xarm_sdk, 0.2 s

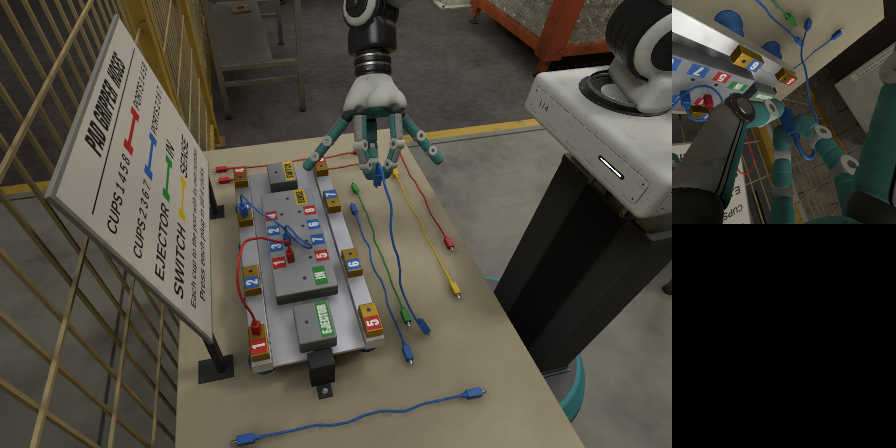R 510 22 243, 9 63 -77, 15 76 64, 15, tips 0 -14 147, 113 -37 129, 11 12 147, -11 12 147, -113 -37 129. Base. Camera 698 517 668, -16 -67 -73, -97 23 1
arm.set_servo_cartesian([510.1, 22.0, 243.5, 140.5, -1.4, 170.3])
arm.set_gripper_position(81)
arm.move_thumb(0.0, -14.2, 146.8)
arm.move_index(113.1, -36.7, 128.8)
arm.move_middle(11.0, 12.0, 147.1)
arm.move_ring(-11.1, 11.7, 147.2)
arm.move_little(-112.9, -36.7, 129.2)
base.move(0.0, 0.0, 0.0)

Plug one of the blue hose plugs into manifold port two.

arm.set_servo_cartesian([559.5, 9.0, 220.0, 140.6, -1.0, 170.0])
arm.set_gripper_position(114)
arm.move_thumb(0.0, -14.8, 147.3)
arm.move_index(113.1, -36.9, 128.8)
arm.move_middle(-22.5, 6.0, 128.6)
arm.move_ring(23.9, 5.7, 127.7)
arm.move_little(-112.4, -36.4, 129.8)
base.move(0.0, -0.2, 0.0)
